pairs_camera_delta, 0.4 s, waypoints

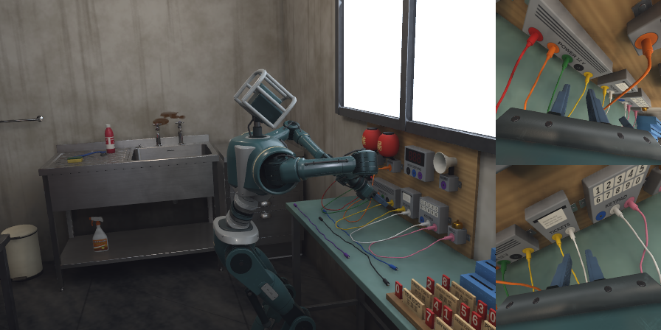R 569 156 1904, 79 59 17, -1 29 -96, 27. L 535 103 2109, 82 57 -2, 22 -35 -91, 32. Base. Camera 717, -4 -98 -22

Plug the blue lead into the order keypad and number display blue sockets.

R: position x=-52 y=+30 z=-125 rotation rx=-2.7 ry=+20.5 rz=+5.9 | L: position x=-98 y=+15 z=-35 rotation rx=+10.4 ry=-23.0 rz=+1.8 | base forward=+0 left=+0 turn_left=+0.0
